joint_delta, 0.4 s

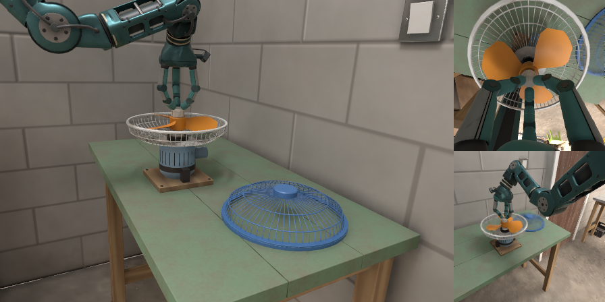R joints -12 36 78 40 -102 112, 546 170 211, 0 0 -100, 5 -100 0, 16, tips 0 -16 152, 14 8 152, -14 8 152. Torso joints 812. Base. Camera 484 -697 336, 21 94 -28, 98 -21 5

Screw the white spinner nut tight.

R447413649228703996500t500500500i500500500m500501500
